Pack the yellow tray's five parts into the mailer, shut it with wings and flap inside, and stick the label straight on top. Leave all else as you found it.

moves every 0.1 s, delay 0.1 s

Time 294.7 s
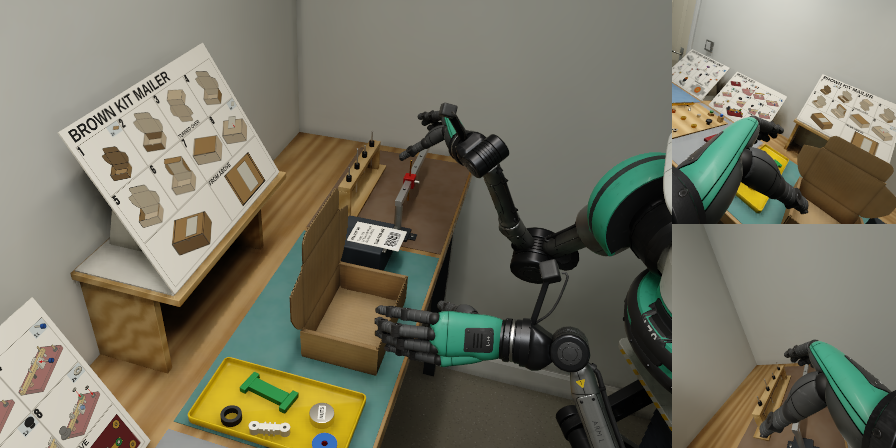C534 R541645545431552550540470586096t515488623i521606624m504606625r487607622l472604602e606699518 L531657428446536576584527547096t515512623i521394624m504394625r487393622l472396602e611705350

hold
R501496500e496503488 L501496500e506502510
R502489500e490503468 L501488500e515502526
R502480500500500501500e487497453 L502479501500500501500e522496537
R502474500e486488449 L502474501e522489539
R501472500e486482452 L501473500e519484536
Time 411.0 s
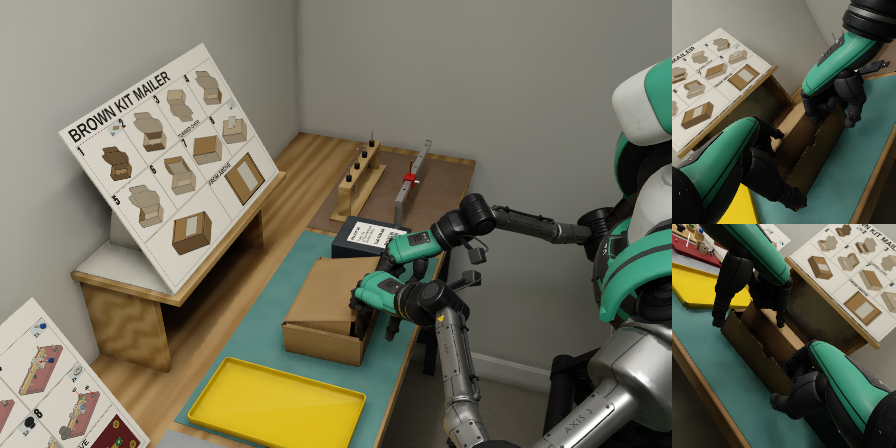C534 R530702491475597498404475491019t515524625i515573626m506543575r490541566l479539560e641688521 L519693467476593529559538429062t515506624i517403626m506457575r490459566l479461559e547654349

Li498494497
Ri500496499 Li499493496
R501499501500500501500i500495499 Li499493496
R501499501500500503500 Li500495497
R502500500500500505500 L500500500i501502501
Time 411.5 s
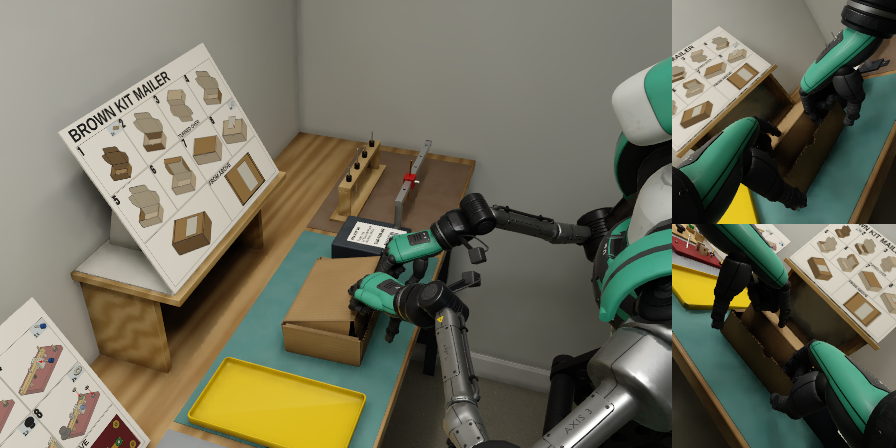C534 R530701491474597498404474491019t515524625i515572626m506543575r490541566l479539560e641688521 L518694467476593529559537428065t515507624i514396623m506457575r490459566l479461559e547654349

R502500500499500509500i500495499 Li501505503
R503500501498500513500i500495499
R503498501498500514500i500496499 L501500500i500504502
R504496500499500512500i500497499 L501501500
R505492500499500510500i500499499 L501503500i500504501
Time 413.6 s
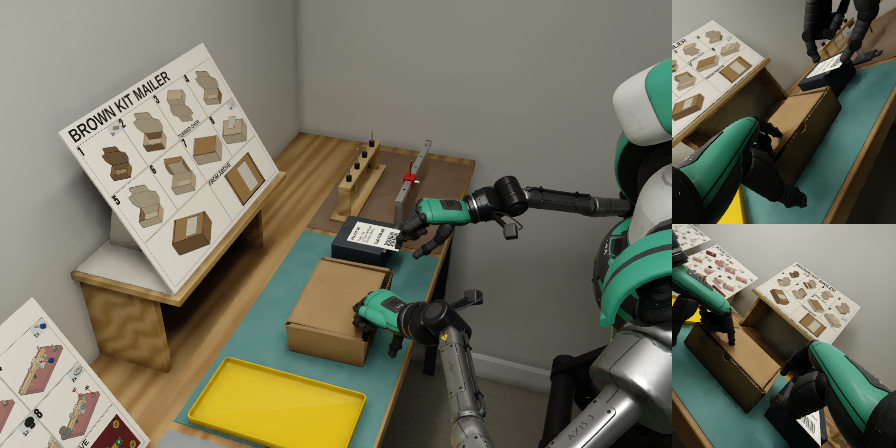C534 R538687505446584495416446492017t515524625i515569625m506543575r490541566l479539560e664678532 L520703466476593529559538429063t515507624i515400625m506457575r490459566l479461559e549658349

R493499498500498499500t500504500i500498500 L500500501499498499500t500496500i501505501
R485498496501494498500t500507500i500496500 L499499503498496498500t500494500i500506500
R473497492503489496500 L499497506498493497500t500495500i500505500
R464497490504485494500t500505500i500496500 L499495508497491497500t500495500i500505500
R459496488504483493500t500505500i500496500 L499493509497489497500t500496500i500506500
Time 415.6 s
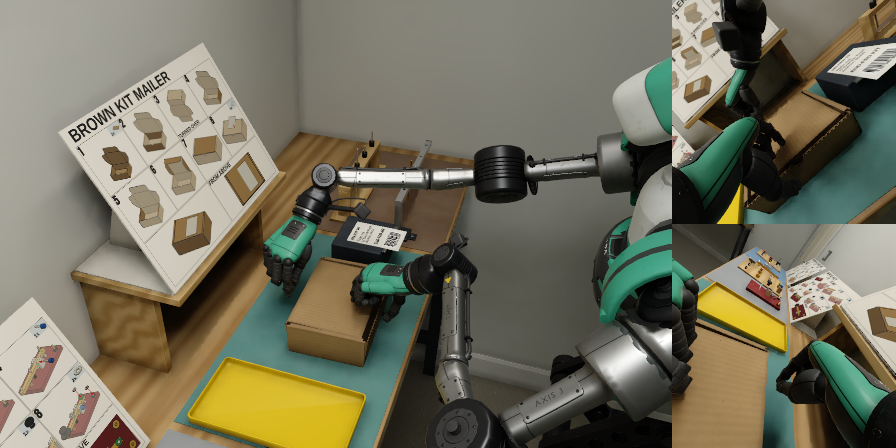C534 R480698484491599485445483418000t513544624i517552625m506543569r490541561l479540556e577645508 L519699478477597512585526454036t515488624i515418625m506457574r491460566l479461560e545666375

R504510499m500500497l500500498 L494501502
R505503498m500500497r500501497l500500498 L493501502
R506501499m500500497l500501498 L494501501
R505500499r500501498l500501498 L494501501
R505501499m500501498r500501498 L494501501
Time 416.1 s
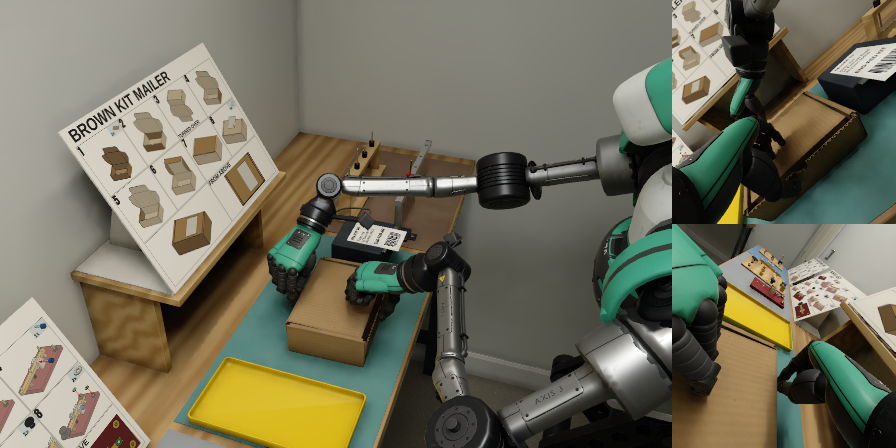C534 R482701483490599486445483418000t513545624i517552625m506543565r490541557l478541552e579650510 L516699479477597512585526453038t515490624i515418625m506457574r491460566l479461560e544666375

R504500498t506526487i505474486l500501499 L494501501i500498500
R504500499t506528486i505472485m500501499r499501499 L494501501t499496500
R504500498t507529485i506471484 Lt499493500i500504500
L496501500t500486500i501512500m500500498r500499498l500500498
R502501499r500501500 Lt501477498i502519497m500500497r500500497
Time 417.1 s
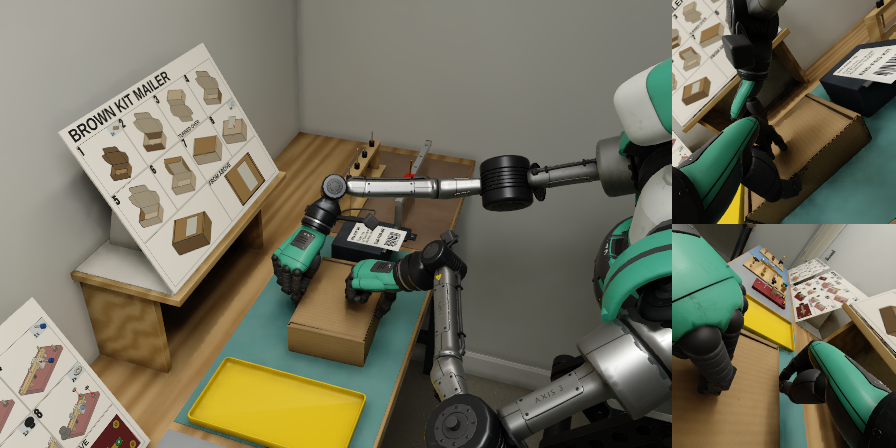C534 R484701483490599486445483418000t511546624i516552625m506545563r490543556l478542551e582652513 L515698479477597512585526454032t516490624i516430624m506456569r491460561l479460555e544666376

R496495502 L502500498t499498500i499490501m500500505l500501503
R495489503 L504495496t499500500i499489501m500500505r500500502
R497481506500501500500t506525487i505474486r500500501 L503487495t499499500i499503501r500500504l500500503
R503473509499502501500t505510495i502488494m500499505r500499502l500500502 L501479494499502500500t500499500i500505500e494490495
R511472515499506504500t504493500i500504499m500499509r500499505l501497505 L497478494498506501500i500505500e492486492
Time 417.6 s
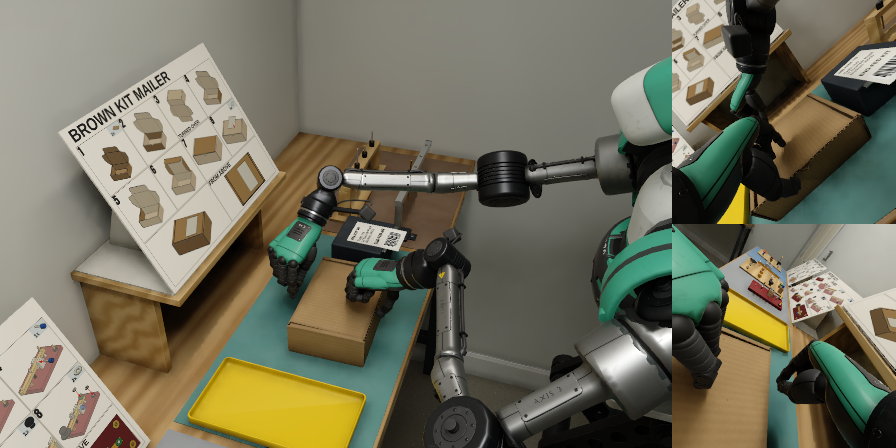C534 R482697484491599486445483419000t512545624i517552625m506545563r490543556l478542551e580650512 L516696478477597512585526454034t515488625i515421626m506457574r490460564l479461558e544665375

R520479522499510506500t503487501i499510500m500499506r500498505l501497507 L492483494496510501500i500506500
R526486527498513508500 L488490494494514501500i500505500
R529489531497515509500m500500502r500500502l500500504 L486494494493516501500i500506500
R530490531497516510500r500500502e552519539 L485496494493517502500i500506500
R531490531497517510500m500500502r500500502 L485496494493517502500i500506500
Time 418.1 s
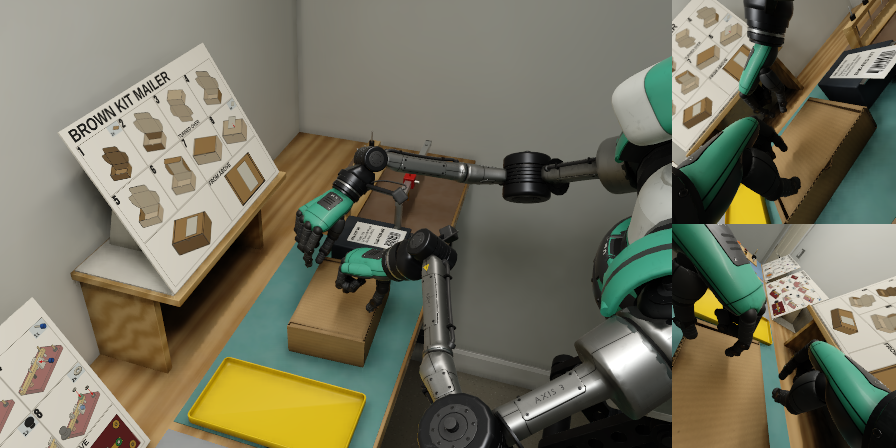C534 R492687495477596487433475430006t515532625i516561625m506543571r490541562l478539559e598660531 L512689475477597508574523437029t515487625i515430626m506457574r490460566l479461560e540658369

R531491530497517510500t500495500i499505500m500500502r500500502 L485496493493517502500i500506500
R530492529498516510500t499493500i499507500r500500502 L486495493493517502500i500506500
R529495525498516510500t500494500 L487496494494516502500i500506500
R529497520498516510500r500499501 L489496495495513501500i501506500
R529500515497517510500 L492497497497509501500i501507500e497489496
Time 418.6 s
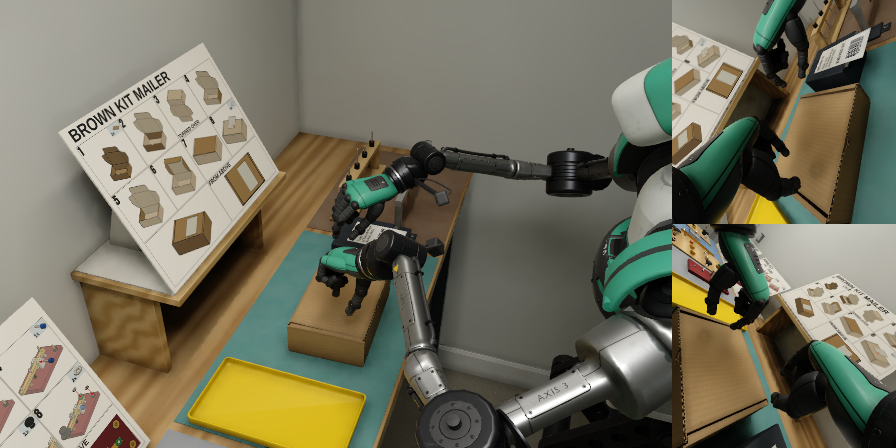C534 R508682511455589495421458456016t515525625i515568625m506544574r490541565l478539560e625665545 L503687471474597503549515414023t515487625i516441626m506457574r490460566l479461560e538651365

R528501513498517510500 L497499498499505500500i501507500
R528502512498516510500 L499500499500502500500t500496500
R528502513498516510500 Lt501483498i502513495m500500499r500499498l500500499
R528503513498517510500 Lt500495500i500502500m500500501r500499500l501500500
R527503513498517510500 Lt500495500
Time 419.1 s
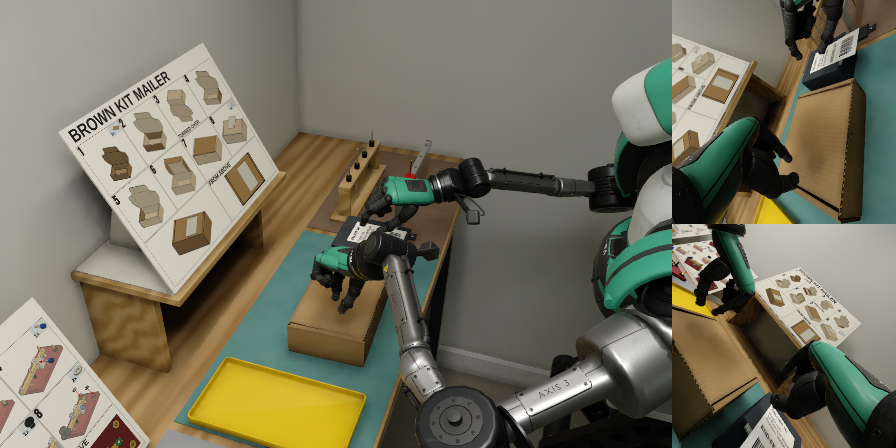C534 R521682517441581505421443478017t515525625i515569625m506544574r490540566l478539560e648672542 L502687471474597502543514411012t515481624i517451625m506457574r490460566l479461559e537648363

R527504513498518509500 Lt499496501m500500501r500500501
R527505513498518509500 Lt500494500
R525509511498518510500 Lt500493500
R523513507499518510500 Lt500492500
R521517503498518509500
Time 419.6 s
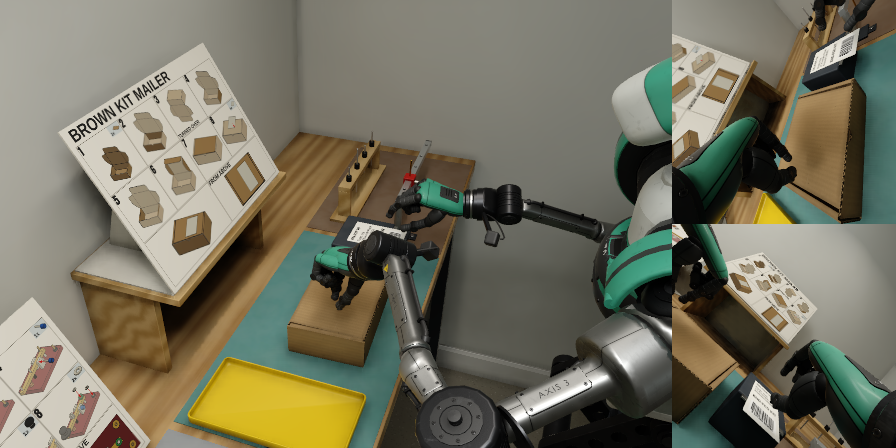C534 R535683523430568523431428505017t515525625i515569625m506544574r490540566l478539560e666687516 L502687471474597502543514411003t515471624i517449625m506457575r490459566l479461560e537648363

R519519499498517509500 Lt500494500
R516518498499515508500 Lt500494500
R511514498499511505500 Lt500494500
R506509499499507503500 Lt500494500
Lt500494498i501505498m500500499
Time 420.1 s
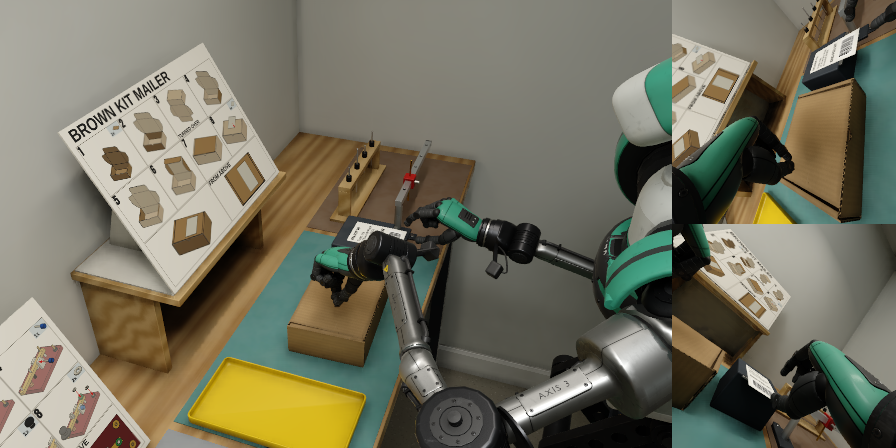C534 R543690523429559539445420522017t515525625i515569625m506544574r490540566l478539560e670690474 L502687471474597503543514411000t515462625i517449625m506457575r490460566l479461560e537648364

Lt502483493i503517493m500500497r500500498l500500498
Lt503473487i505528486r500500497l500500497
Lt504470485i506530484m500500497r500500497
Re502500505 Li505530483m500500497r500500497l501500497
Re504501510 Lm500500497r500500497
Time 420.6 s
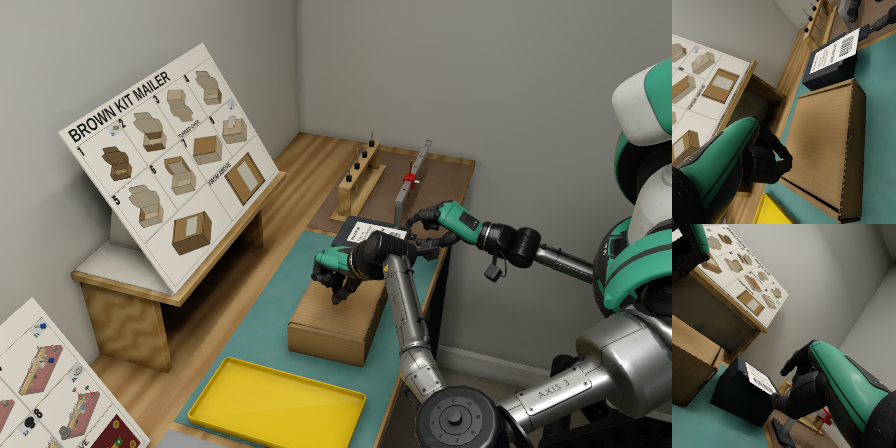C534 R544691523430559540445419523017t515525625i515569625m506544574r490540566l478539560e669689469 L502687471474597502543514411000t513458624i517451625m506457571r490460563l479461557e537648364

Re505501513 Lt506475489i505524488m500500497r500500497l500500498
Re506501515 Lt506475489m500500497r500500497l500500498
Re506501518 L500499500t505479492i504519491m500500497l500499498
Re507501521 Lt503491498i501506498m500499498r500499499l500499499
Re507501525 Lm500500501r500499501l500499501
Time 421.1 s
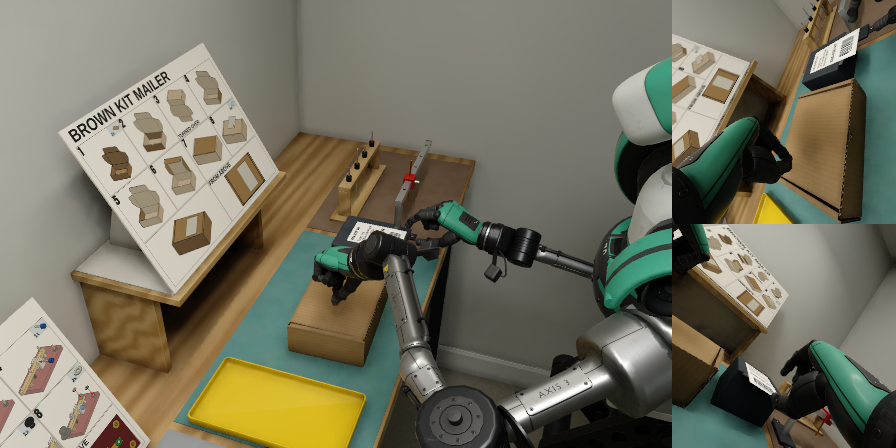C534 R544691524430559540445419523017t515525625i515569625m506544574r490540566l478539560e671690476 L502687471474597502543514411000t512459624i517451625m506456566r490460559l479460553e537648363

Re507499530 Lt503488496i501509496m500500502l500500502
Re507498535 Lt503489496i501508497m500500502r500500502
Re506496539 Lt505471486i505527486r499500500
Re505495543 Lt506468484i507530483m500500498r499499498l500499498
R500500500500500501500t500501500i500499500e502495534 Li506530483m500500497
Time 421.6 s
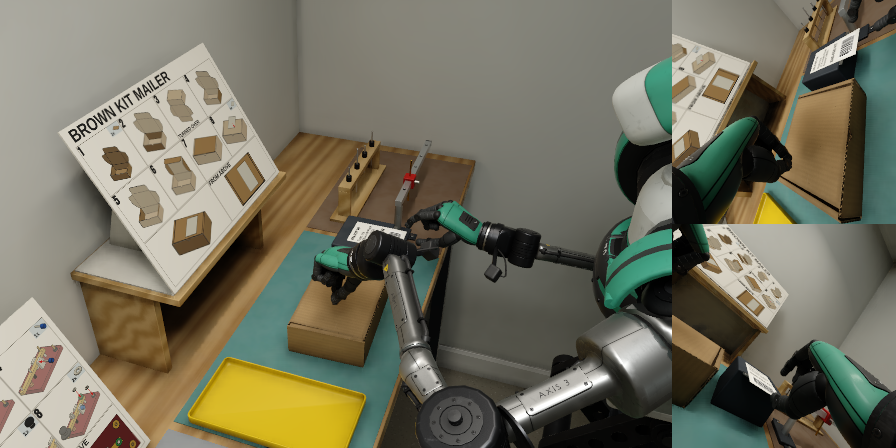C534 R544691524430559540446419523017t515525625i515569625m506544574r490540566l478539560e675689492 L502687471474597502543514411000t513458624i517450625m506456568r490459561l478460555e537648363

R499503500501500503500e501499509 Lm500500497r500499497l500499498
R498508500502501506500e499503486 Lm500499497l500499498
R497514500503502509500 Lt509471486r500499498
R495516500504501510500t500502500i500499500 Li505528484
R491514501503500508500t500507499i501495499m500500499r500500499l501500499 Lt508473487i505527485
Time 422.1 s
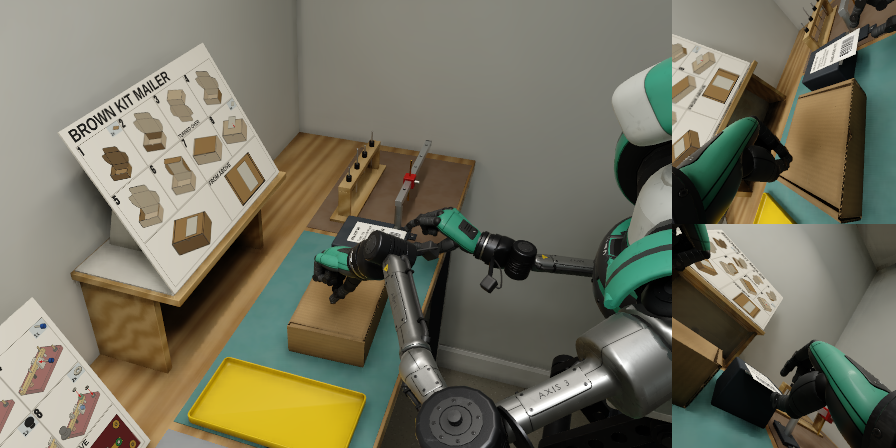C534 R543694524425550543454414521015t515526625i515568625m506544574r490540566l478539560e675689495 L502687471474597503543514411000t510456623i518452625m506455563r490458557l478458552e537648363

R489509504502500506500t500505500i500496500m499500500r500500501l501500500e487503513 Lt508475488i504525486
R488505505t500505500i500497500m500500501 Lt509477489i504523487
R489502503t500503500i500497500m500500501r500500501 Lt506509504i497487505m500501504r500501503l501502503
R492500502t500504500i500496500 Lt509480490i503515491m500501503r500501502l501501502
R495500501t500504500 Lm500500501r500499500l501500500
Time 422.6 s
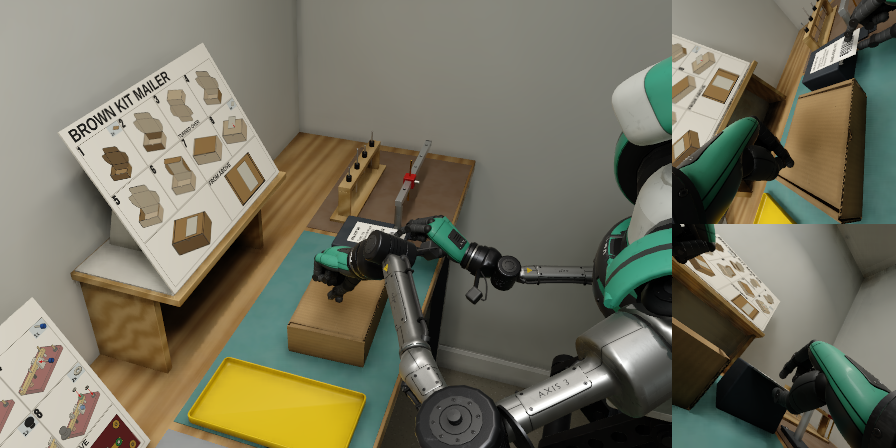C534 R537697526422544545461410519006t515533624i516563625m506543574r490540567l479539560e669691499 L502687471474597502543514411000t508449620i519460621m506455565r490458558l478459553e537648364

Rt499504500i500496500 Li504518489m500500499r500499498l500499498
Rt499504500i500496500 Lt507510505i498487505m500501503r500501502l500501501
Rt500505500i501496500 Lm500502506r500502505l501502504
Rt500505500i500496500 Lt507508504i498489504m500501507r500501506l501502505
Rt500505500i500496500 Lm500501506r500501505l500501504
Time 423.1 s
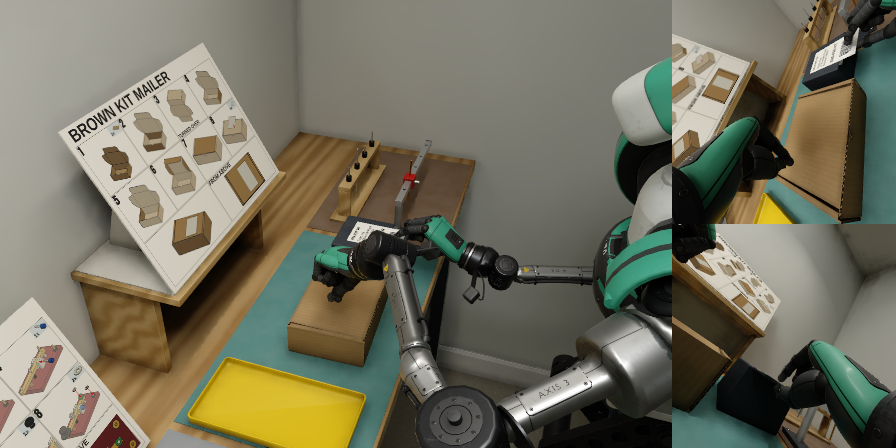C534 R536698526422544545460410519000t515539625i516557625m506543574r490540567l479539560e668691499 L502687471474597502543514411000t507452622i518458623m506456568r490459561l479460555e537648363

Ri500496500 Lm500500504l500500503
Rt500504499i500497499r500500499 Lt510478489i503518490m500500499r500500498l500499499
Rt501509497i501492497m500500498r500500498l500500498 Li504518490m500500497l501499497
Rt501514494i502487494m500500497r500500497l500500497 Lt507507503i498490504m500500497r500500497
Ri503486494m500500497r500500497 Lm500501499r500500499l500500499
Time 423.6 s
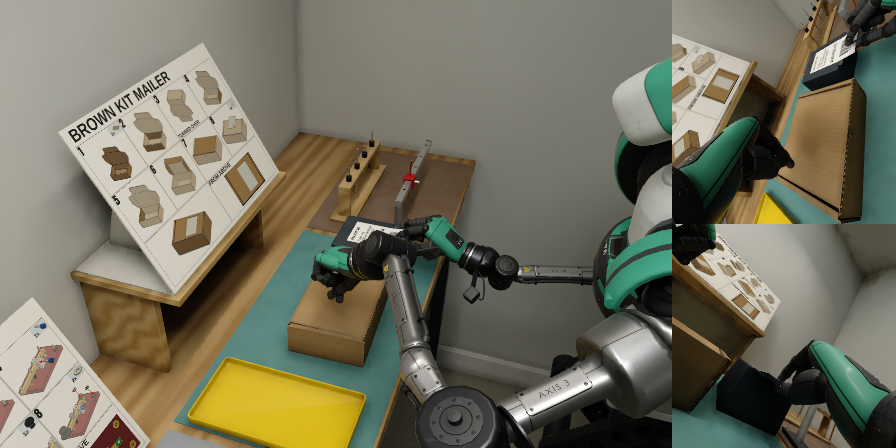C534 R536697526422544545460410519000t515542625i516555626m506543574r490540566l479539559e668691499 L502687471474597502543514411000t508448620i519462621m506456571r490460562l479460556e537648363

Rt501513495i502486494m500500497r500500497l501500497 Lm500501501r500500502l500501502
Rm500500497r500500497 Lm500501502r500500503l500501503
Rm500500497r500500497l501501498 Lm500500503r500500503
R501498500m500500497r500500497l500500498 L498499500499502500500r500500502l500500502
R501494500 L495498501498505501500m500500502
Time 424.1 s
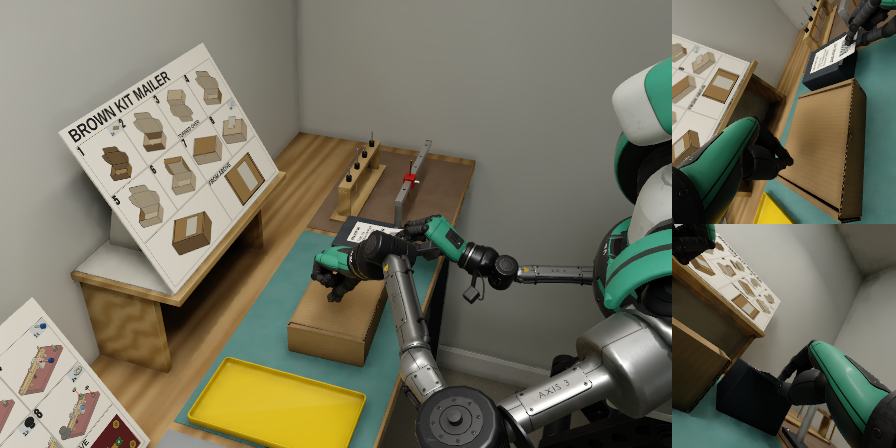C534 R536697526422544545460410519000t515544624i516555625m506544568r490540560l479540555e667691499 L502687471474597502543514411000t507452622i518457623m506457572r490460565l479461558e537648363

R502485498m500500497r500501497l500500498 L491497501496509502500r500500501
R503475494501500501500 L488497501494513502500
R501467485501500503500m500500497l500501498 L485496501493516502500
R497464477502500505500e495503490 L484495501493518502500
R489471468502499506500m500501498r499501499l500501499e488504498 L485495501494517502500
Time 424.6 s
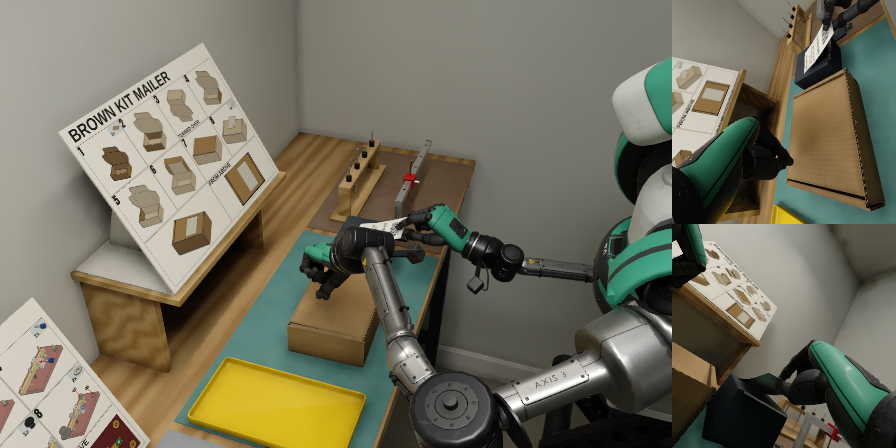C534 R536687522421542545462409518000t515544624i516554625m506544564r490541557l479540552e668692495 L496686471471596499523506403000t507452622i518457623m506457574r490460566l479461559e535645366

R481483460502498506500e480506503 L487497501495513501500
R476494454502497506500e472506509 L491498501497508501500
R473500451502497506500t502512495r500502499l500501500e467506508
R473502451502497506500e463505509 L499499500500501500500
R474502451502496506500e460504508
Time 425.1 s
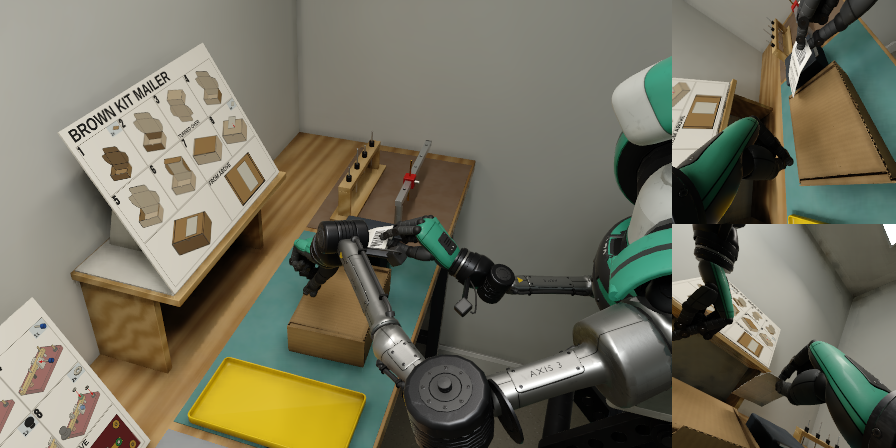C534 R525681500416531544471405513000t515544624i516554625m507545563r490543556l478542551e657694496 L491685472469595498507500400000t507452622i518457623m506457574r490460566l479461559e534642369

R478502459502496505500e463501510
R483501470501497504500e470499509
R490501483e481498507
hold
hold
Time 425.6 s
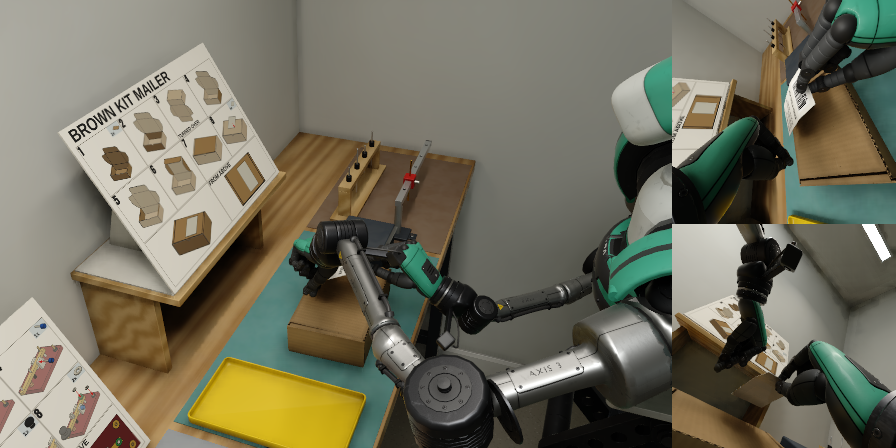C534 R516681485412524541478403510000t515544624i516554625m507545563r490543556l478542551e640695500 L491685472469595498506500400000t507452622i518457623m506457574r490460566l479461559e534642369

hold
hold
hold
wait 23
R498501500498501498500 L501500503500501500500
R496504501496502496500e496500498 L502502507500503499500
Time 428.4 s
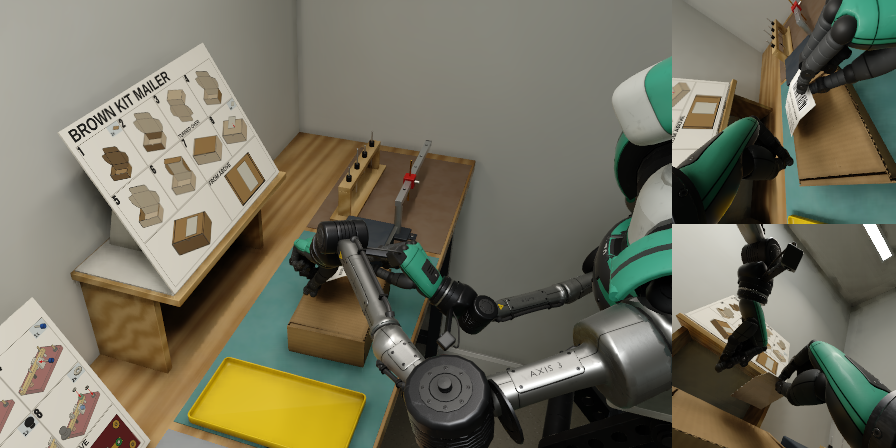C534 R516681485412525541477403510000t515544624i516554625m507545563r490543556l478542551e640695500 L491685472469595498506500400000t507452622i518457623m506457574r490460566l479461559e534642369

R495508501494503493500e494500498 L503504512500505498500
R495511501494504490500e494500499 L504505517499507497500
R499513500494503487500t503513495i502487495e497500500 L505506520499507497500
R502513499494501486500e499499504 L505506521500508497500
R503512499495500485500e499499506 L505506520500508497500
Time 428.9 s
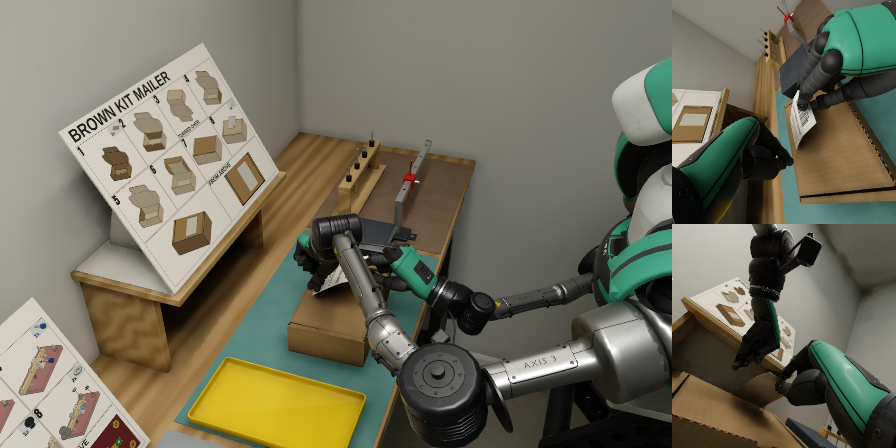C534 R514687485419540542465409520000t515544624i516554625m507545563r490543556l478542551e638695499 L493687478473596499497499400000t507452622i518457623m506457574r490460566l479461559e533643376

R502509500496500485500e496499506 L505506520500508496500
R501507501495500484500e492498507 L505506520500507496500
R499506501495500483500e488497508 L505507520500507497500
R498505500495500482500e484496507 L504508516500506498500
R498506500495500483500e484497503 L503510512500505498500
